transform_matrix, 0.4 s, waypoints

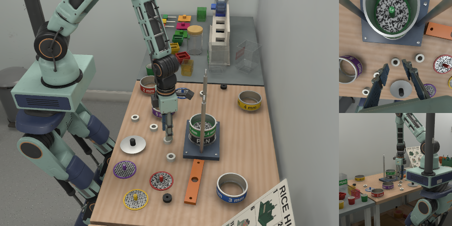R 422 -60 58, 0 0 -100, 35 -94 0, 47. Base. Camera 568 -1011 934, -11 76 -64, 99 12 -2
matrix: 0.937 0.349 -0.002 0.422 0.349 -0.937 0.002 -0.060 -0.001 -0.003 -1.000 0.058; gripper: 0.047
base: 0.000 0.000 0.000

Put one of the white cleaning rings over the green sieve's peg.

matrix: 0.938 0.345 -0.002 0.421 0.345 -0.938 0.002 -0.060 -0.001 -0.003 -1.000 0.025
